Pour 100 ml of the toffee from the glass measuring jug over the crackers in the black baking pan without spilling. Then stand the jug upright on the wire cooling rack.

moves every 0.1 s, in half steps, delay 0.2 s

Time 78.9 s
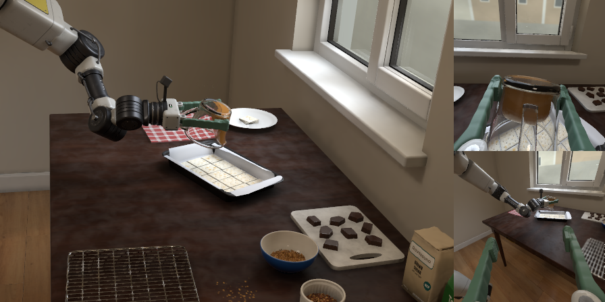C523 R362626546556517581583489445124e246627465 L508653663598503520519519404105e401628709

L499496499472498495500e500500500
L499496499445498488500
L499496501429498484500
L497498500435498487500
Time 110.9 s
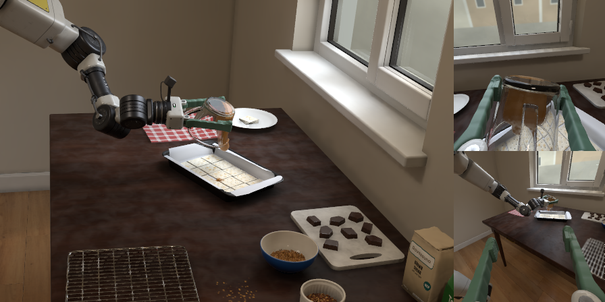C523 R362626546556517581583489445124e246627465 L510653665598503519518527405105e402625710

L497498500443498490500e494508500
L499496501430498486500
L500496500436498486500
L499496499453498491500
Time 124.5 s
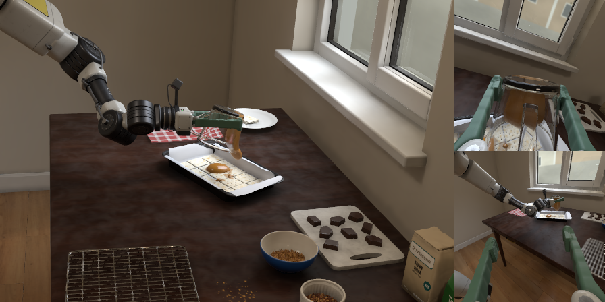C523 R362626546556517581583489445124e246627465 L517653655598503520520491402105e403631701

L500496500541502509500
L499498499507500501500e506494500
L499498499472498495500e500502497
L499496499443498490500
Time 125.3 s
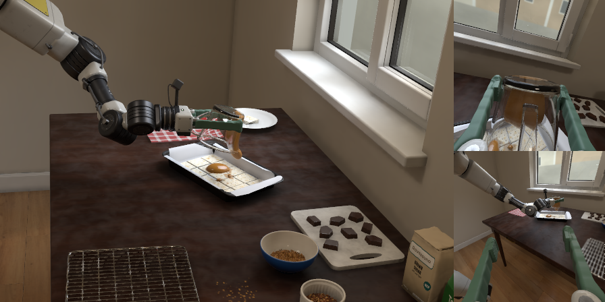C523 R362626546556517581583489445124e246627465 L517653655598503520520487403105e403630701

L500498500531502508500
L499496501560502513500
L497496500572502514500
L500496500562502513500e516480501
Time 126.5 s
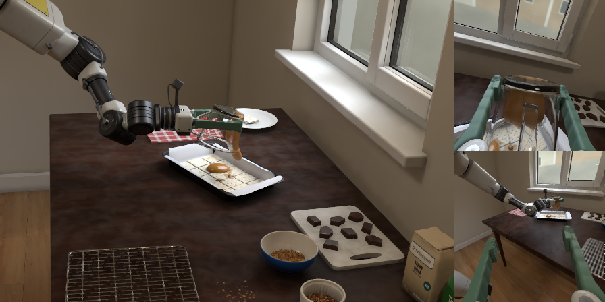C523 R362626546556517581583489445124e246627465 L517653656598503520520487403105e403630701

L499496499531502508500
L500498500560502513500e516482504
L500496500571502516500
L499496501562502513500
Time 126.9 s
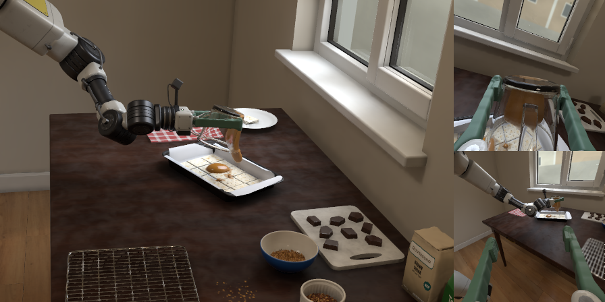C523 R362626546556517581583489445124e246627465 L517653655598503519520491402105e402631701

L499496499541502509500
L499498499507500501500
L500496500472498495500e500504497
L499496499443498490500
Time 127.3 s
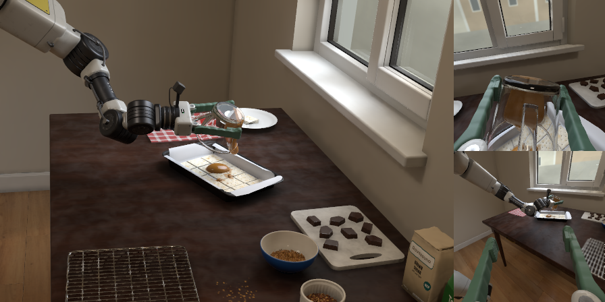C523 R362626546556517581583489445124e246627465 L517653655598503519518531406105e405627701

L499496499430498486500
L497496500435498487500
L499496501453498491500e493508499
L500496500493500499500
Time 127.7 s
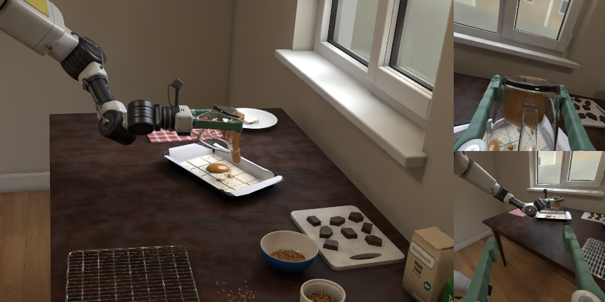C523 R362626546556517581583489445124e246627465 L517653655598503520520487403105e403630701

L500498500531502505500
L499498501558502512500
L497496500571502516500e517478503
L499494499562502513500
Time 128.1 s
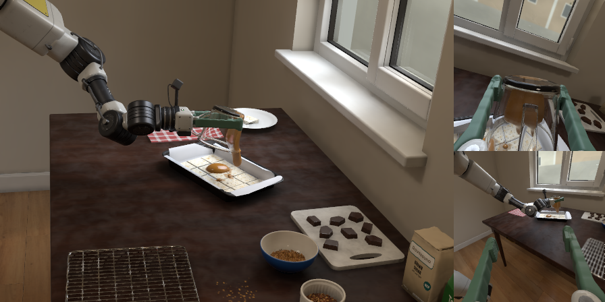C523 R362626546556517581583489445124e246627465 L517653655598503519520485403105e403631701

L500496500541502509500
L500498500506500503500
L499496499472498495500
L499498499445498488500
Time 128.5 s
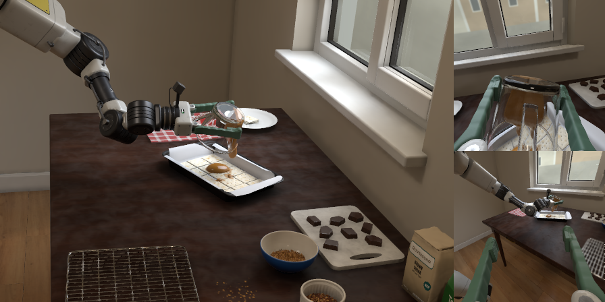C523 R362626546556517581583489445124e246627465 L517653656598503519518530406105e405627701

L497498500430498486500e490514499
L499496501435498487500
L499496499450498491500
L499496499473500496500
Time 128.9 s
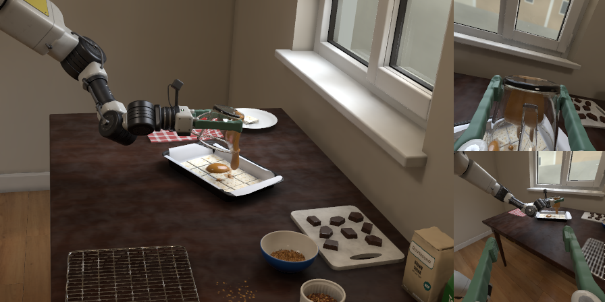C523 R362626546556517581583489445124e246627465 L517653656598503520520487403105e403630701

L497496500491500497500
L499496501
hold
hold
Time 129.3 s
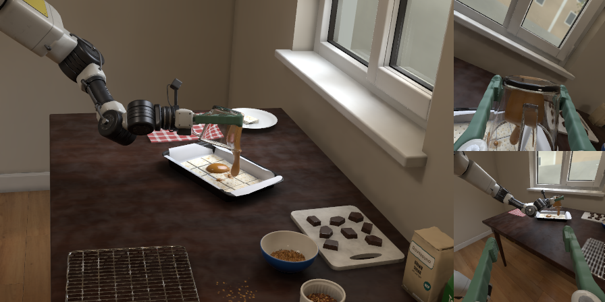C523 R362626546556517581583489445124e246627465 L517653655598503520519469407105e402632701

L499496501499500501500
hold
hold
L499498499
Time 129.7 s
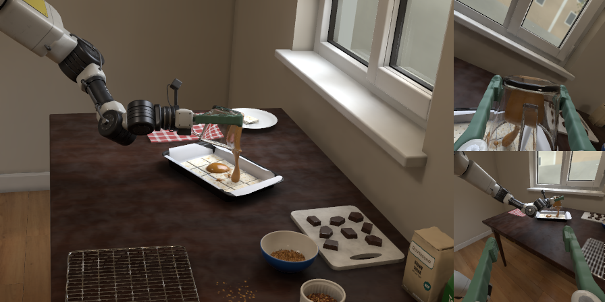C523 R362626546556517581583489445124e246627465 L517653656598503520520469407105e402632701

hold
hold
hold
hold
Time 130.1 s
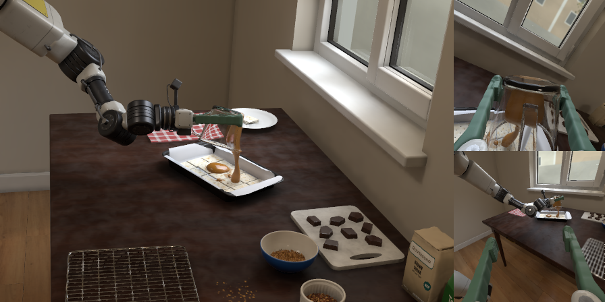C523 R362626546556517581583489445124e246627465 L517653655598503520520469407105e402632701

hold
hold
hold
hold
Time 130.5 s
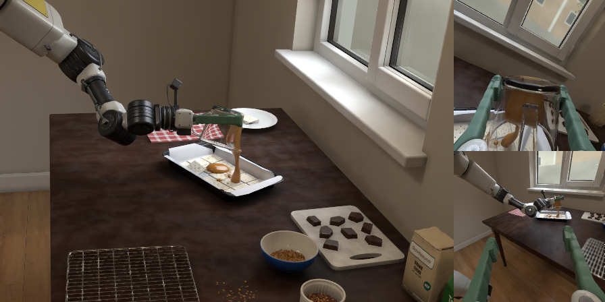C523 R362626546556517581583489445124e246627465 L517653655598503520520469407105e402632701

hold
hold
hold
hold
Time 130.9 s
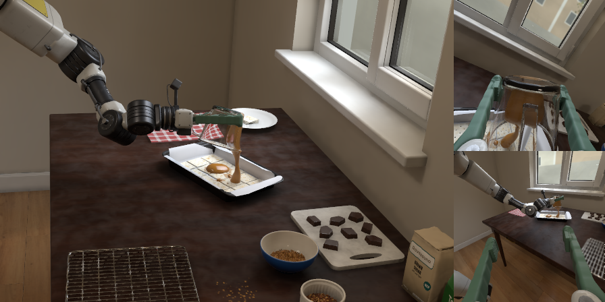C523 R362626546556517581583489445124e246627465 L517653655598503520520469407105e402632701

hold
hold
hold
hold
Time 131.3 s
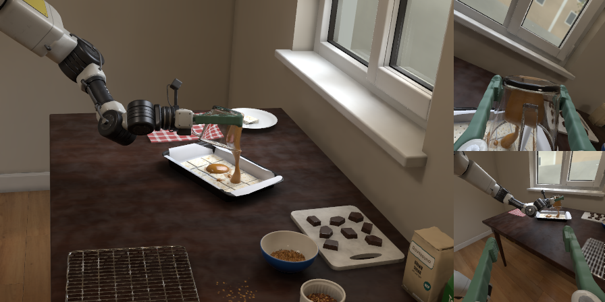C523 R362626546556517581583489445124e246627465 L517653655598503520520469407105e402632701

L501492493509500503500
L503488486516500504500
L503488483518500504500
L503490483520502505500
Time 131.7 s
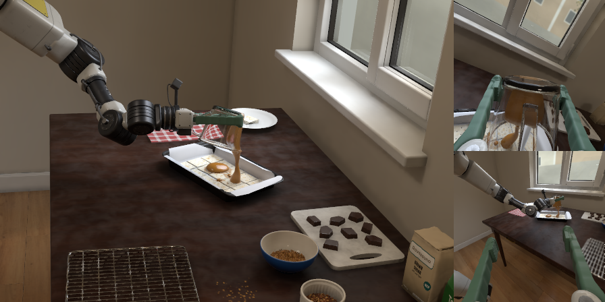C523 R362626546556517581583489445124e246627465 L517652655598503520520474406105e402632700

L504492484520502505500
L504496484518500504500
L503500483518500504500
L503502483518500504500
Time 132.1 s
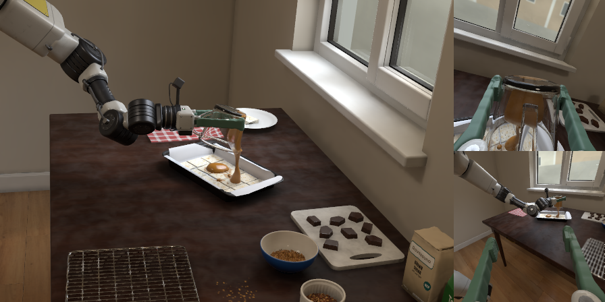C523 R362626546556517581583489445124e246627465 L518651651598503520520489403105e404631698

L501504490511500503500
L500504497
hold
L499500499
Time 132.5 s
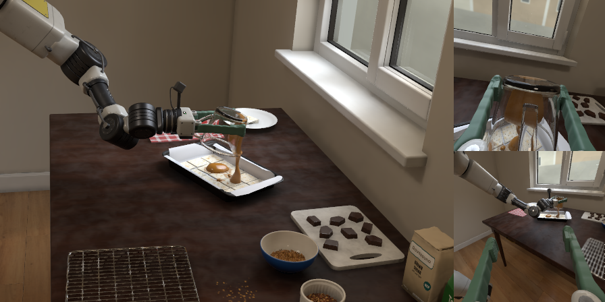C523 R362626546556517581583489445124e246627465 L519652648598503520520500402105e405631694

L500498497501500501500
L500494497
Le506492503
L500490500
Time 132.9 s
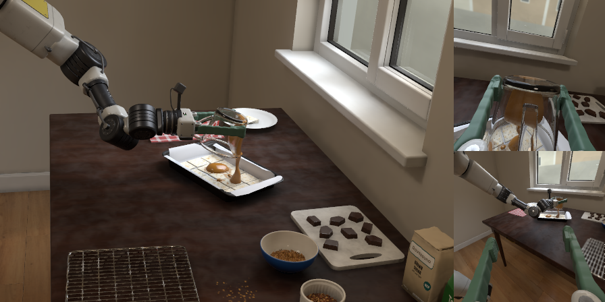C523 R362626546556517581583489445124e246627465 L519653648598503520520500402105e405632694

L500490500
L501490499
hold
L499494499
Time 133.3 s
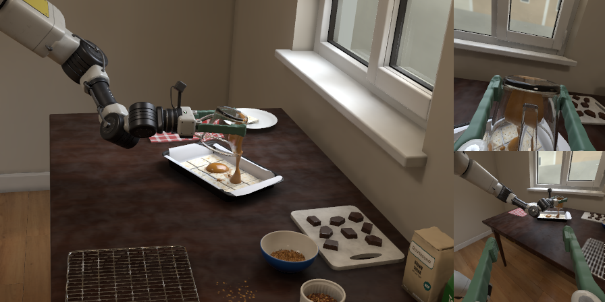C523 R362626546556517581583489445124e246627465 L519651648598503520520500402105e406631694

L499496499
hold
L500500500
L500504500
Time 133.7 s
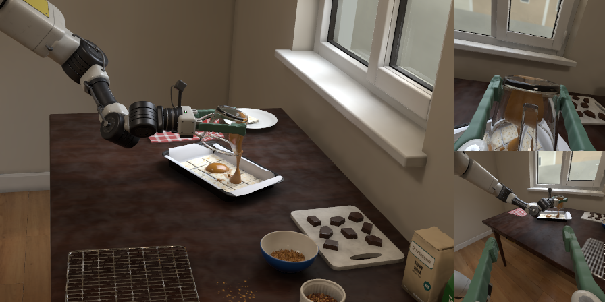C523 R362626546556517581583489445124e246627465 L519651648598503520520500402105e406630694

L500504497
L500502497
L499502499
L499500499
